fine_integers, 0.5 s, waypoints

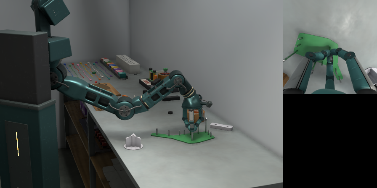R 340 -556 863, -9 -9 -99, -69 73 0, 1, tips 0 -7 151, 9 5 152, -8 4 151. Base. Camera -1364 -1112 1526, 87 41 -27, 43 -90 0
34029,-55584,86274,11188,-28143,733,83,0,-656,15092,920,531,15183,-776,448,15131,0,0,0

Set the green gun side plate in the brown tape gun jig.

33945,-55623,88060,11582,-29161,39,3235,0,1876,13310,-2372,-1364,12220,2441,-1404,12218,-1,0,-4
